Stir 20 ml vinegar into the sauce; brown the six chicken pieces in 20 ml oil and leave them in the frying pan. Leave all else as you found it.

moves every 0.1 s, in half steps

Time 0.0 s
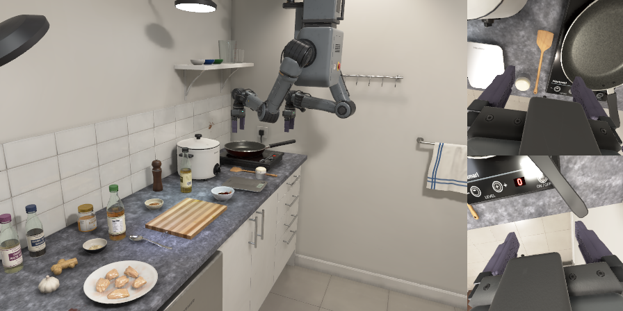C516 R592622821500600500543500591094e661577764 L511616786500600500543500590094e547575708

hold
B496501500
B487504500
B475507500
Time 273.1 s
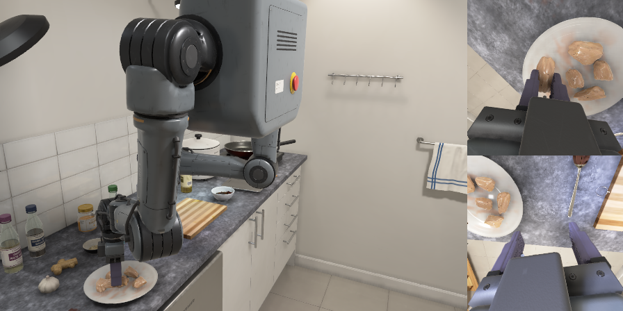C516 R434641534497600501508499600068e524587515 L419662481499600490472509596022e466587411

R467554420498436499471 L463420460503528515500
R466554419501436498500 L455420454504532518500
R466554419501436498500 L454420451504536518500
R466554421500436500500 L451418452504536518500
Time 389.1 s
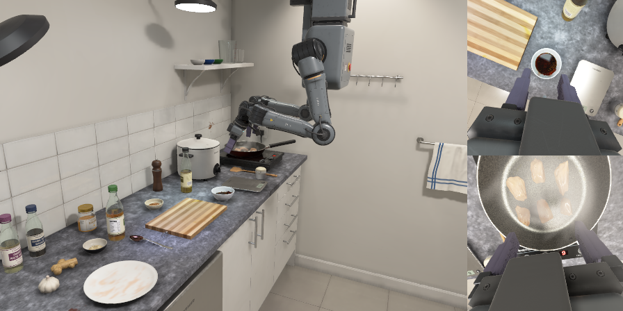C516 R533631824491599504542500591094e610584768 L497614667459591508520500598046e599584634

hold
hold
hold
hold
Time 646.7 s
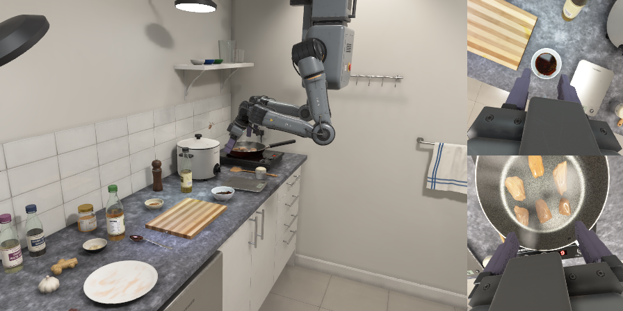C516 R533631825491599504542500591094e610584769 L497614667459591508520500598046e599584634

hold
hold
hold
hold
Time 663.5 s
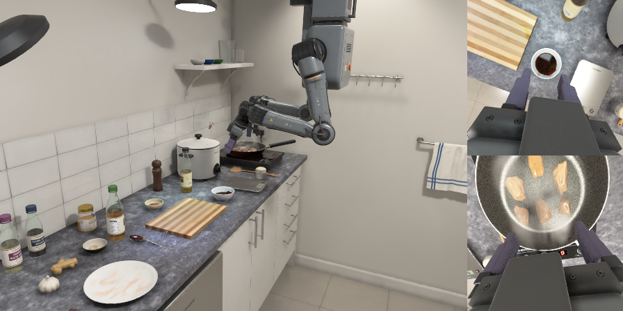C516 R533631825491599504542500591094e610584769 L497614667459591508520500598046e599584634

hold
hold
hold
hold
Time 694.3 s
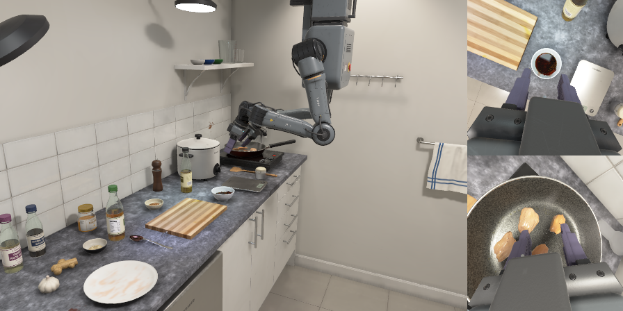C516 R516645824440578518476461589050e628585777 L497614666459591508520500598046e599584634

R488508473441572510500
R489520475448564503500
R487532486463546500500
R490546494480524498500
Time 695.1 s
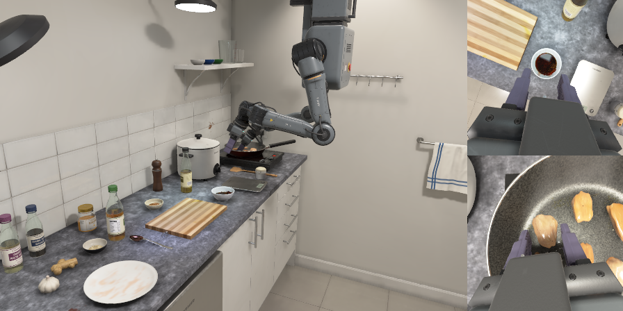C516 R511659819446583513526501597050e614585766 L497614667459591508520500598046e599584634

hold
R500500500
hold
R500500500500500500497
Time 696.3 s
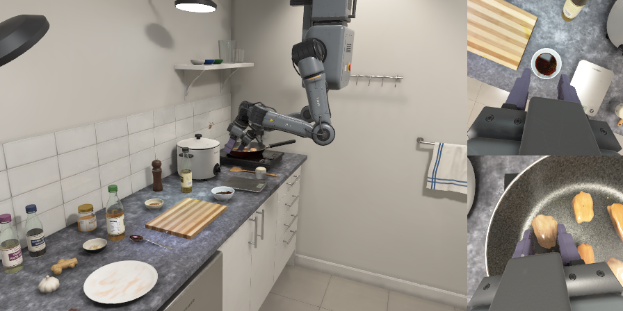C516 R511659819446583514526501597040e614585767 L497614667459591508520500598046e599584634

R500500500500500500497
hold
R500500500500500500497
hold
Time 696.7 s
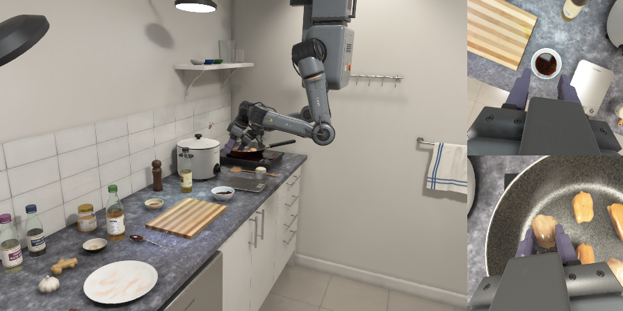C516 R511659819446583514526501597034e614585767 L497614667459591508520500598046e599584634

R500500500500500500497
hold
R500500500500500500497
hold
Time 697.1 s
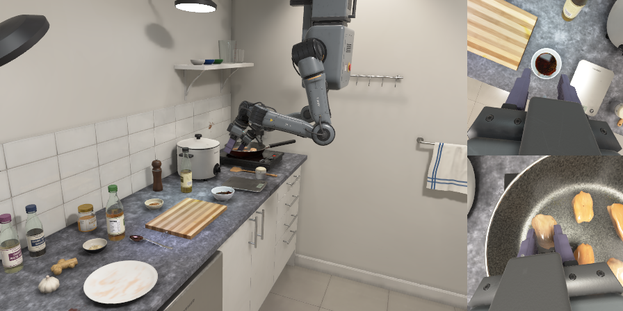C516 R511659819446583514526501597029e614585767 L497614667459591508520500598046e599584634

R500500500500500500497
hold
hold
hold
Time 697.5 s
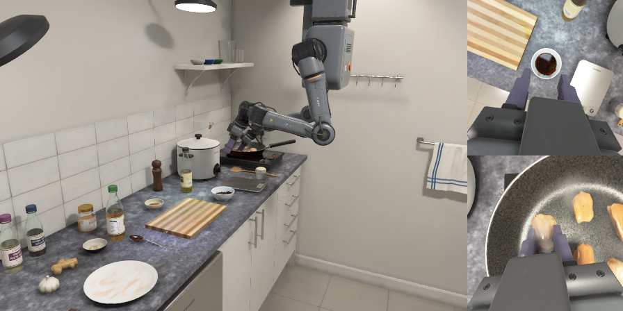C516 R511659819446583514526501597027e614585767 L497614667459591508520500598046e599584634

hold
R500478500503500499500
R499458502507494499500
R494454506526470499497
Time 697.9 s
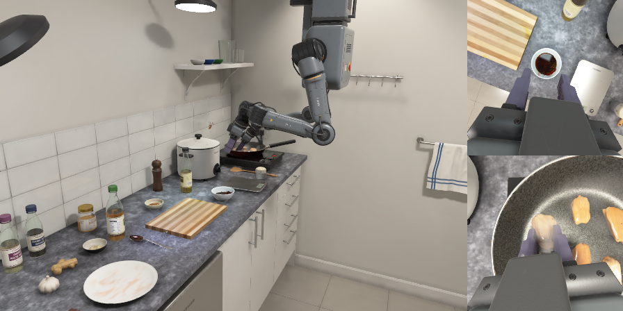C516 R511654819446583515524499597027e615585766 L497614666459591508520500598046e599584634

R491462508549442495496
R487470507560428495509
R485476506565422495500e534486565
R485480506566422493497
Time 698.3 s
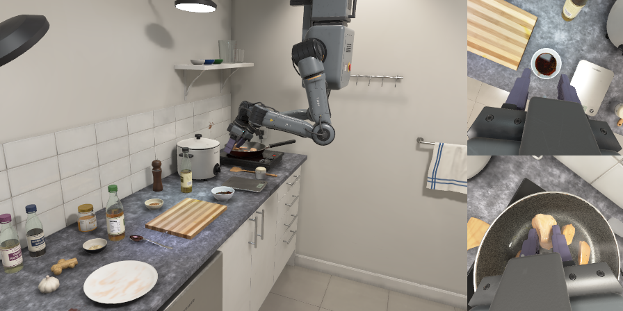C516 R508647821440577520475458587025e624584778 L497614667459591508520500598046e599584634

R485484506567424492500
R484490507571426492500
R484496507574428491500
R485500506575430489500
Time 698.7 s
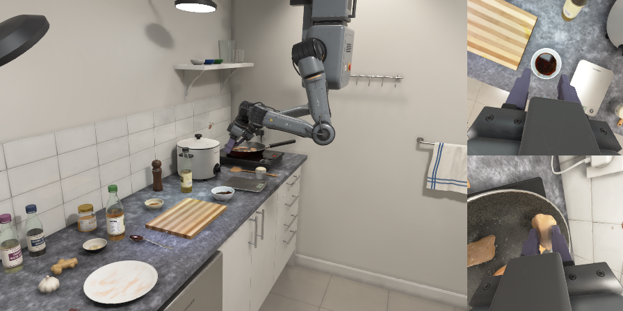C516 R505645822432570524436428527023e627578794 L497614667459591508520500598046e599584634

R487498507575432489500
R487504507578434489500
R487512507580438488500
R485514506583442487500
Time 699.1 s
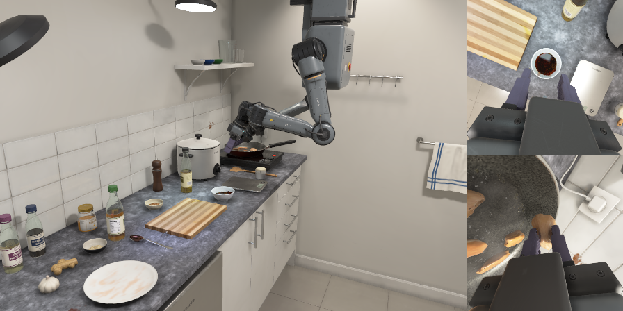C516 R502646824425561527435442451023e624572804 L497614667459591508520500598046e599584634

R485516506585446488500
R491520504574452491500
R498524499558460491500
R510526494532478495500
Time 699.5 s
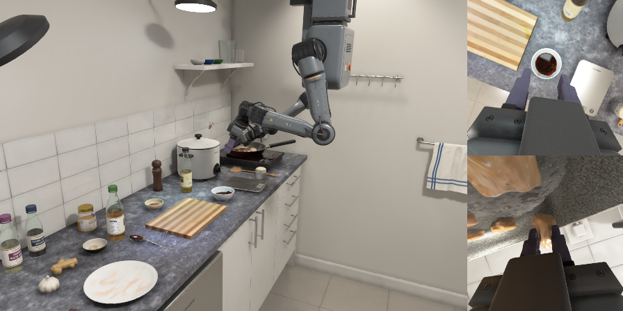C516 R500650825419551530459486410023e618570805 L497614667459591508520500598046e599584633

R519524490510494499500
R527522488499500497500
R528516491497500494500
R526516491491500479500
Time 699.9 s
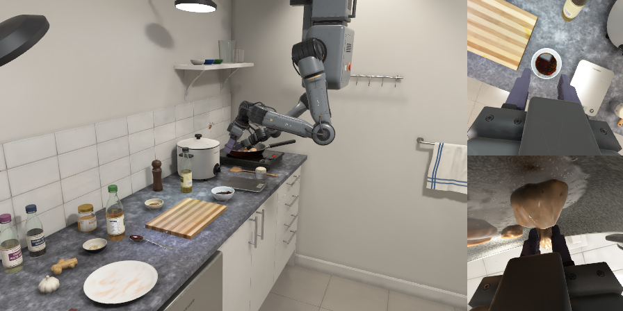C516 R505655823420552529461491408023e620570805 L497614667459591508520500598046e599584634

R523516492487500465500
R518510496488500464500
R516510495488500468500
R509506496492500482500
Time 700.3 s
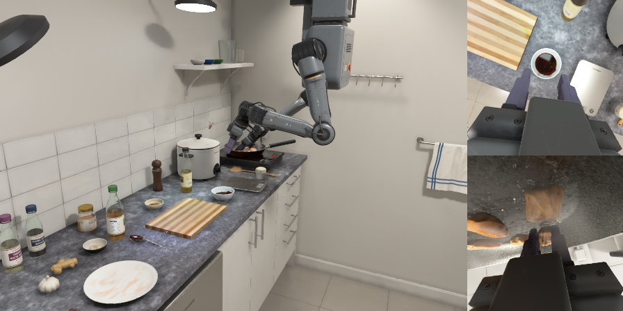C516 R509657821433570524459493409022e620566810 L497614667459591508520500598046e599584634

hold
hold
hold
hold
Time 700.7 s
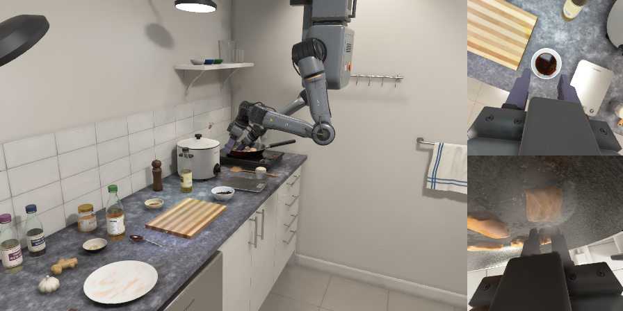C516 R510658821437574523459493409022e620566811 L497614667459591508520500598046e599584634

hold
hold
hold
R500500500500500500524
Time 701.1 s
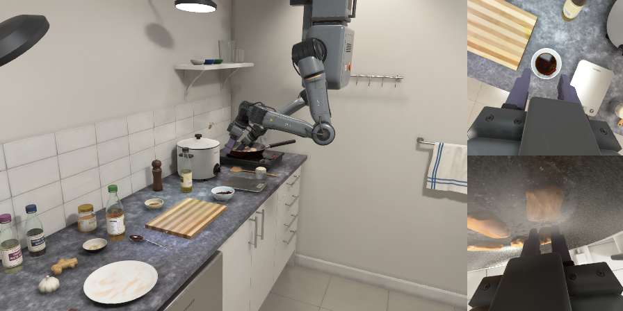C516 R510658821437574523459493409022e620566811 L497614667459591508520500598046e599584634

hold
hold
hold
hold
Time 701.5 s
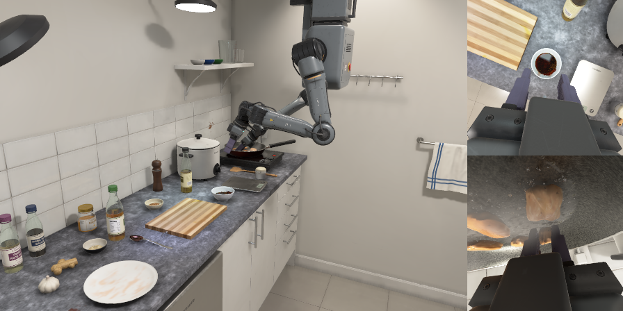C516 R510657821437574523459493409022e620566811 L497614667459591508520500598046e599584634

hold
hold
hold
hold
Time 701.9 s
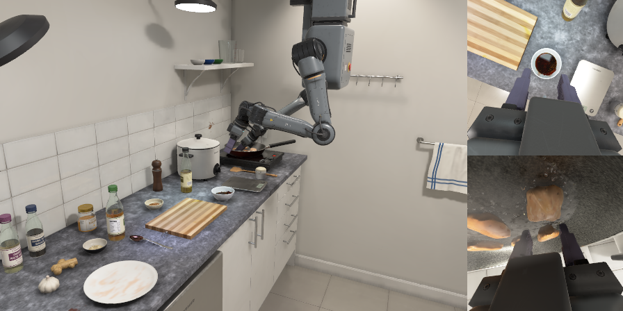C516 R510658821437574523459493409046e620566811 L497614667459591508520500598046e599584634

hold
R500496500e505504498
R505476498
R511454497498504499500
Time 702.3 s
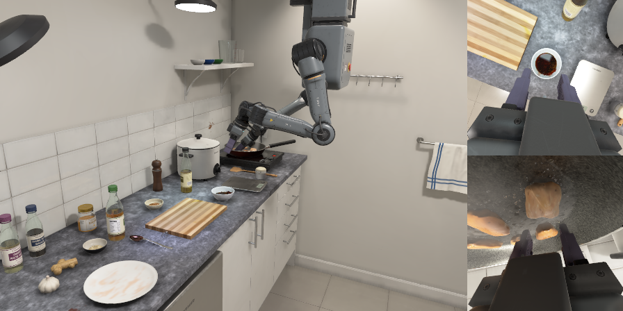C516 R510655820437574522459493409046e621566811 L497614666459591508520500598046e599584634

R512442500486518504500
R513448498474536510500
R513468501458558518500
R511490501447574521500
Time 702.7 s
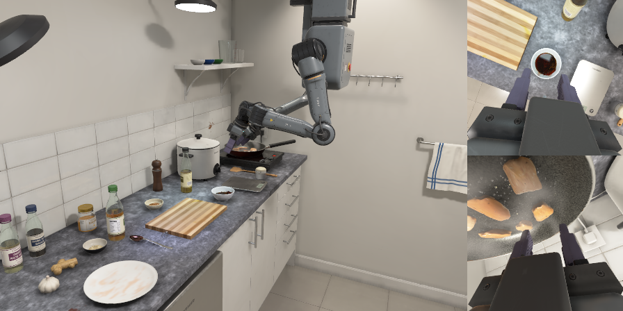C516 R513645821438574525438472427046e629565813 L497614667459591508520500598046e599584634

R510500503442580522500
R509502505441582524500
R510502506442582525500e518542439
R511502504444582526500
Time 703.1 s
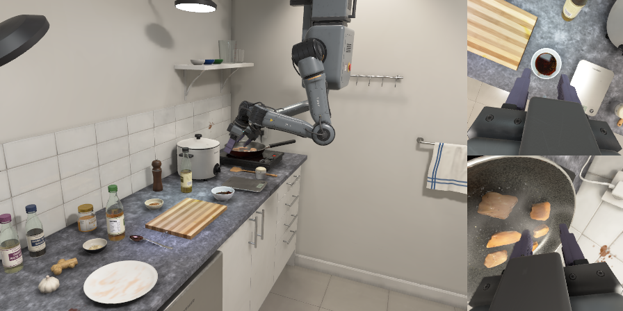C516 R515645822441576529420440494046e633574802 L497614667459591508520500598046e599584634

R511502504446582527500
R509500505448582528500
R509500505448582528500
R510500503447582530500
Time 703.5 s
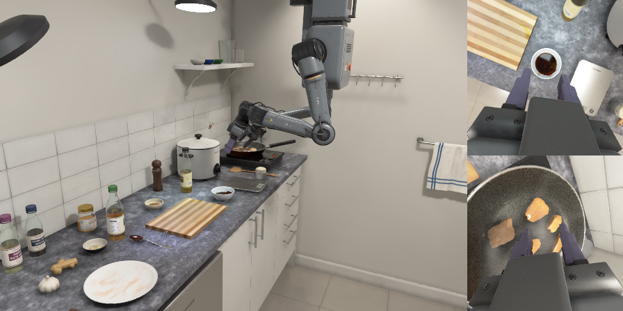C516 R518645823445577533453439564046e634582786 L497614667459591508520500598046e599584634

R510500506448582531500
R510500506451582530500e478522412
R510500503455576530500
R508500502462568527500
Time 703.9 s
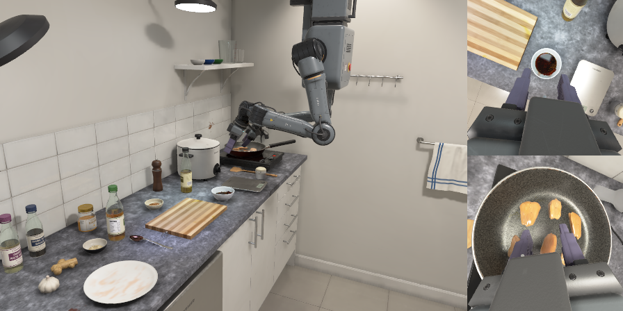C516 R520645824448578536508463592046e630586767 L497614667459591508520500598046e599584634

R507500504470552520500
R503500502479534513500
R502500501490518506500
hold
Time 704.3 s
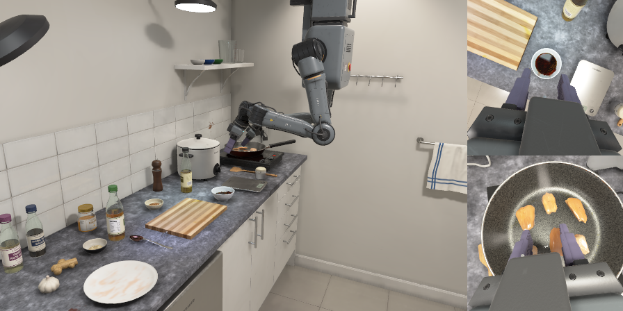C516 R521645824451578537544485589046e626587759 L497614667459591508520500598046e599584634

hold
hold
hold
R508490502493500492540
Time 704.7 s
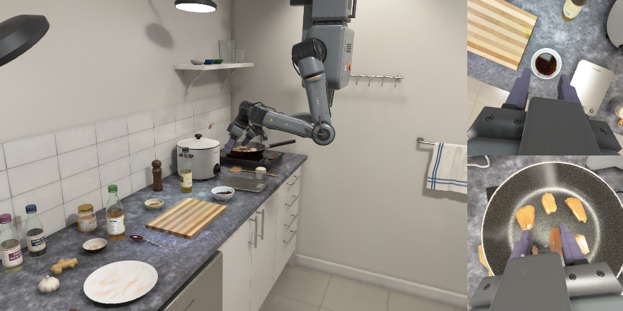C516 R521645824451578538545485588046e626587759 L497614667459591508520500598046e599584634

R517478503483500481540
R525468505476500473540
R530464503472500468540
R533460503471500465538
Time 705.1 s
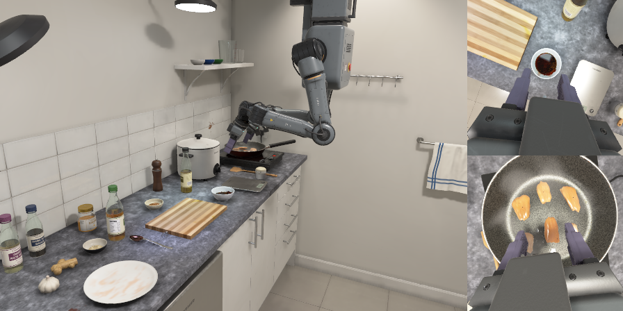C516 R527639825467591524543492590070e621586762 L497614667459591508520500598046e599584634

R533458503471500465500
R529464502474502469500
R522472501480502475500
R512484500487500486500
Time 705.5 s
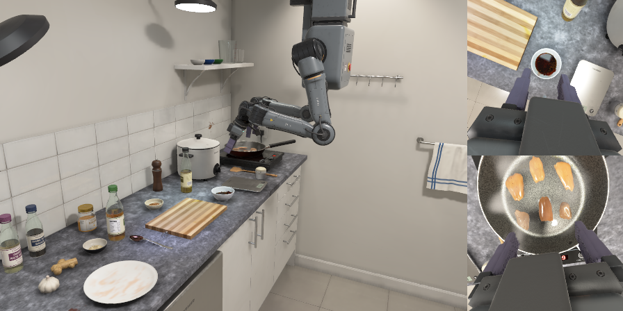C516 R532632825486599508543499590094e612584768 L497614667459591508520500598046e599584634

hold
hold
hold
hold
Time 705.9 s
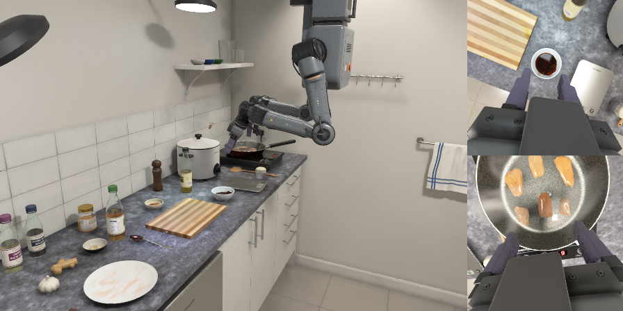C516 R533631825490599504542500591094e610584768 L497614667459591508520500598046e599584634

hold
hold
hold
hold
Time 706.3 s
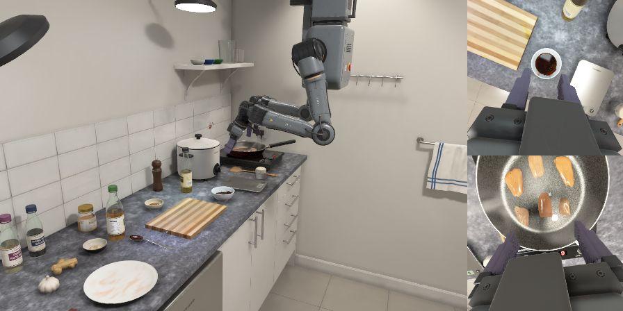C516 R533631825490599504542500591094e610584768 L497614667459591508520500598046e599584634

hold
hold
hold
hold
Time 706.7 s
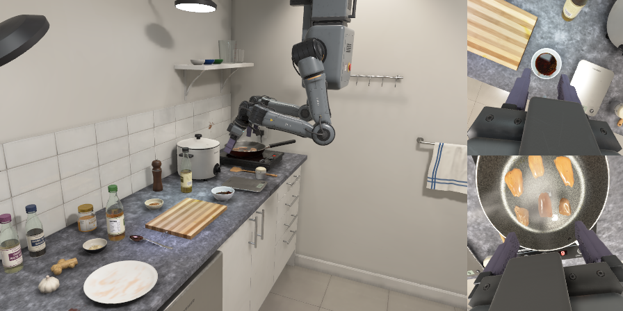C516 R533631825490599504542500591094e610584768 L497614667459591508520500598046e599584634

hold
hold
hold
hold
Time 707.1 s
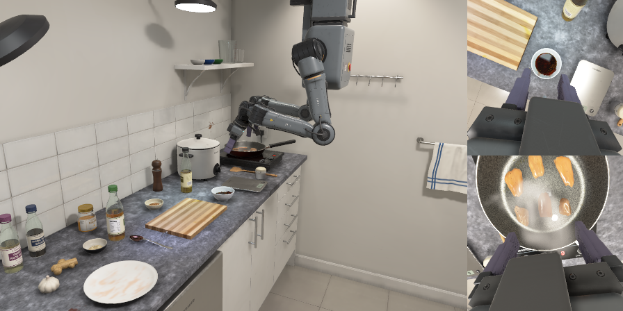C516 R533631825490599504542500591094e610584768 L497614667459591508520500598046e599584634

hold
hold
hold
hold
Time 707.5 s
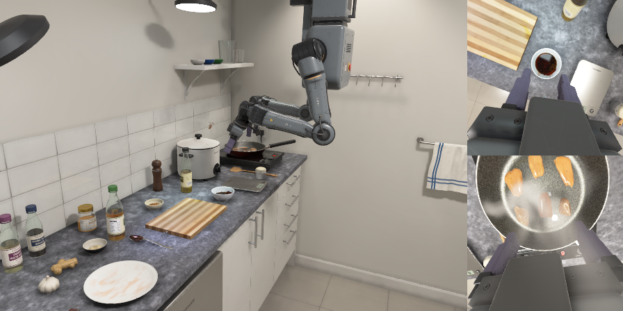C516 R533631825490599504542500591094e610584768 L497614667459591508520500598046e599584634

hold
hold
hold
hold
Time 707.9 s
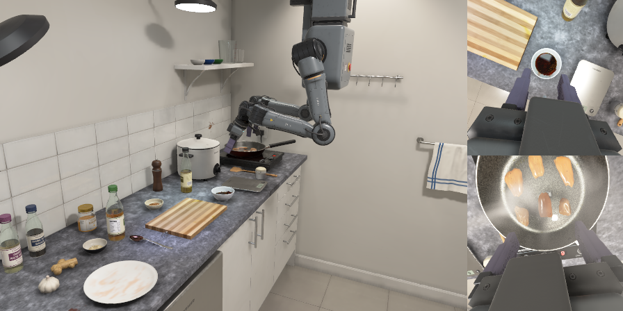C516 R533631825490599504542500591094e610584768 L497614667459591508520500598046e599584634

hold
hold
hold
hold
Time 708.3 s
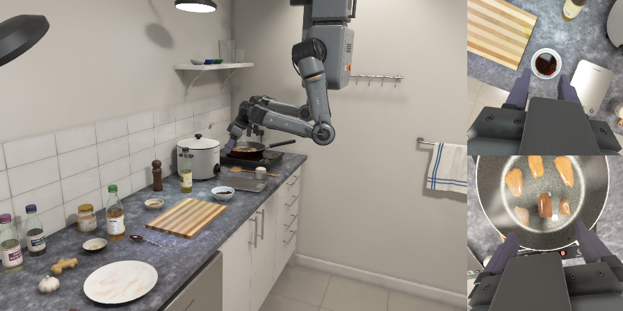C516 R533631825490599504542500591094e610584768 L497614667459591508520500598046e599584634

hold
hold
hold
hold
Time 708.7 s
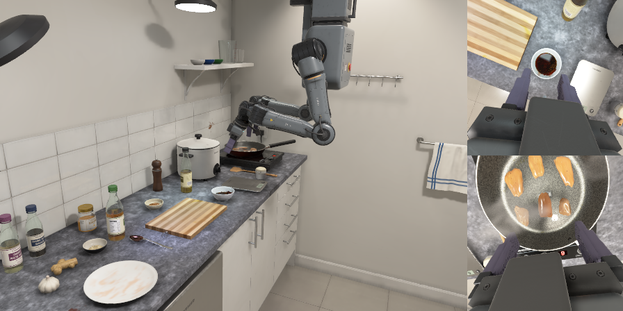C516 R533631825490599504542500591094e610584768 L497614667459591508520500598046e599584634

hold
hold
hold
hold
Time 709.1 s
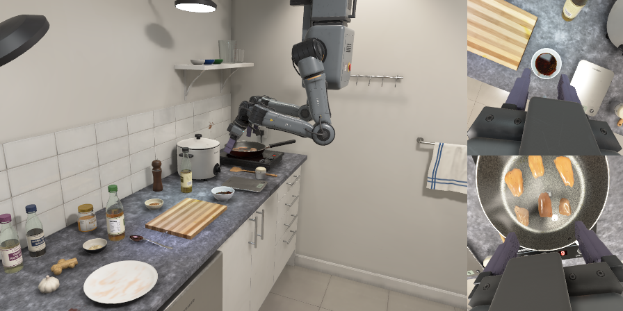C516 R533631825490599504542500591094e610584768 L497614667459591508520500598046e599584634

hold
hold
hold
hold
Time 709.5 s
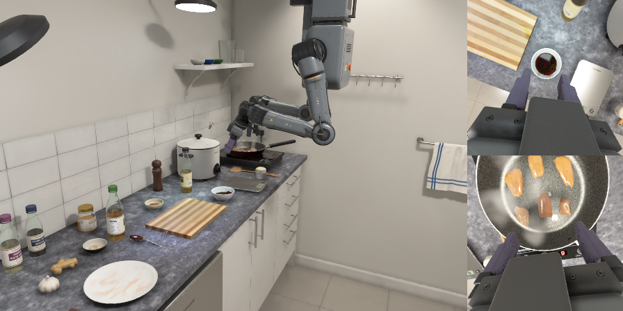C516 R533631825490599504542500591094e610584768 L497614667459591508520500598046e599584634

hold
hold
hold
hold
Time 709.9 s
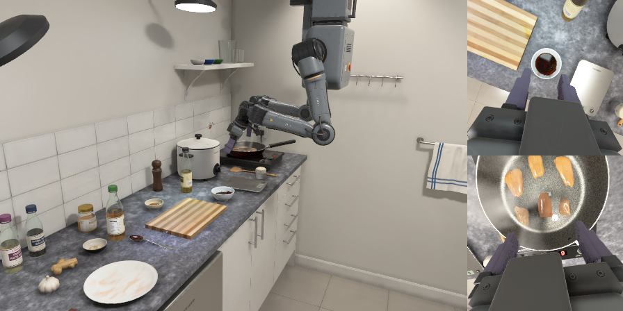C516 R533631825490599504542500591094e610584768 L497614667459591508520500598046e599584634

hold
hold
hold
hold
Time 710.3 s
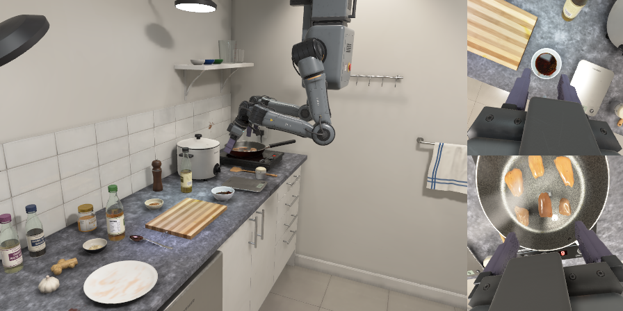C516 R533631825490599504542500591094e610584768 L497614667459591508520500598046e599584634

hold
hold
hold
hold
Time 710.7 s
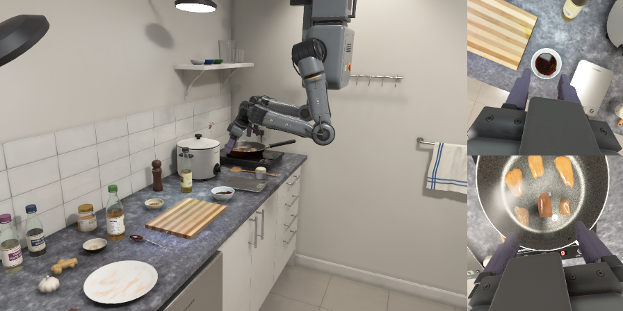C516 R533631825490599504542500591094e610584768 L497614667459591508520500598046e599584634

hold
hold
hold
hold
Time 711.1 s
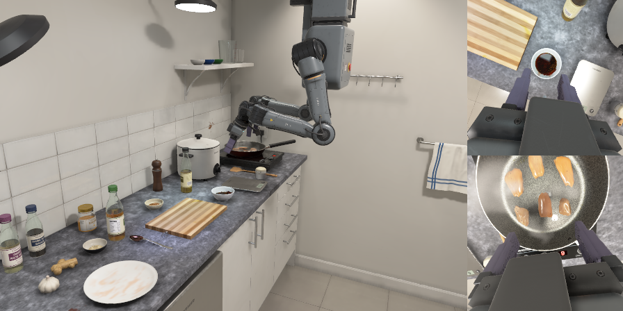C516 R533631825490599504542500591094e610584768 L497614667459591508520500598046e599584634

hold
hold
hold
hold
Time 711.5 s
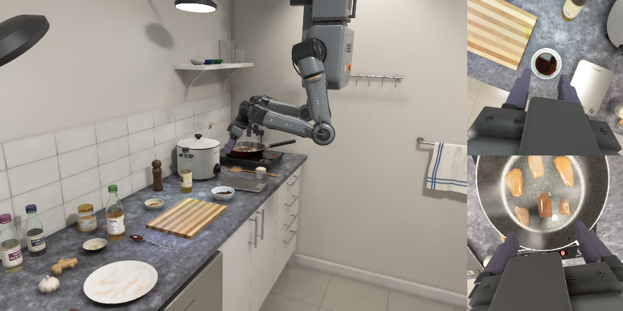C516 R533631825490599504542500591094e610584768 L497614667459591508520500598046e599584634

hold
hold
hold
hold
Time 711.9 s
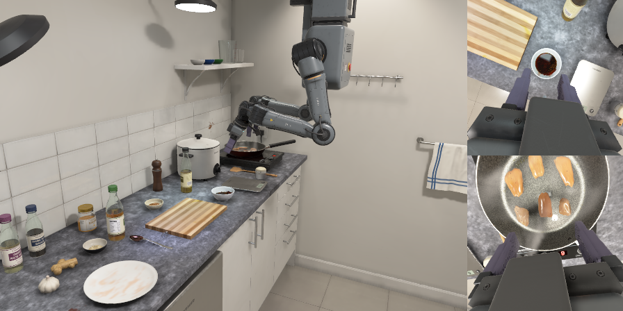C516 R533631825490599504542500591094e610584768 L497614667459591508520500598046e599584634

hold
hold
hold
hold
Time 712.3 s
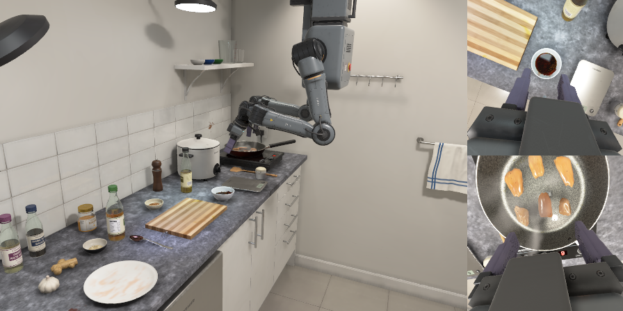C516 R533631825490599504542500591094e610584768 L497614667459591508520500598046e599584634

hold
hold
hold
hold
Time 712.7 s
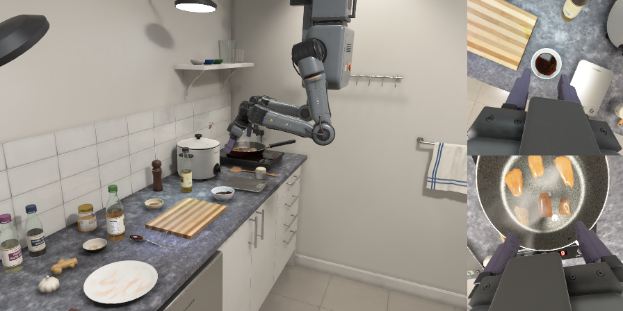C516 R533631825490599504542500591094e610584768 L497614667459591508520500598046e599584634

hold
hold
hold
hold
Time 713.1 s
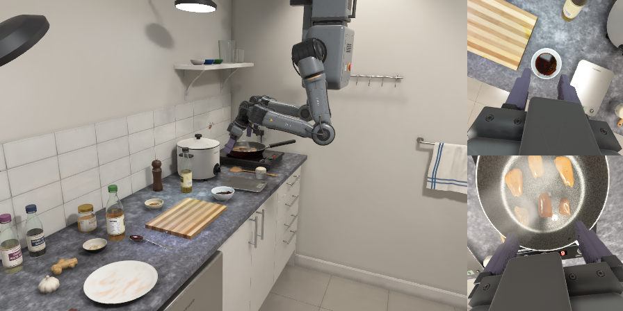C516 R533631825490599504542500591094e610584768 L497614667459591508520500598046e599584634

hold
hold
hold
hold
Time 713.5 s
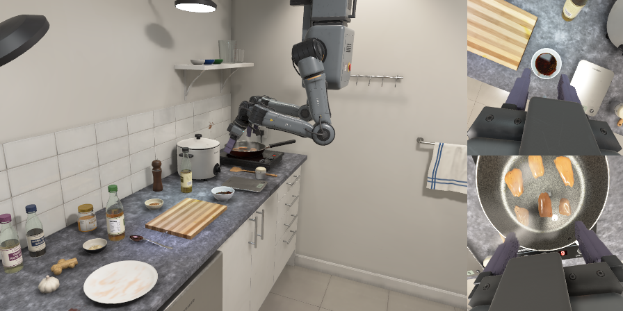C516 R533631825490599504542500591094e610584768 L497614667459591508520500598046e599584634

hold
hold
hold
hold
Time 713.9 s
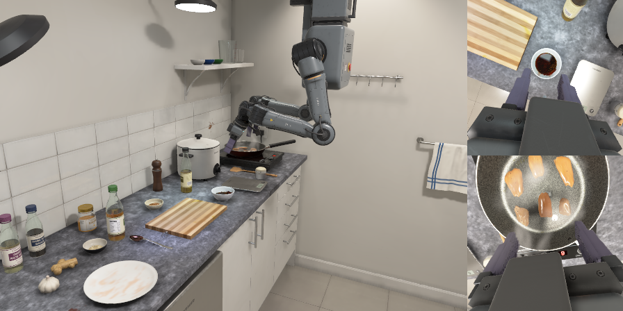C516 R533631825490599504542500591094e610584768 L497614667459591508520500598046e599584634

hold
hold
hold
hold
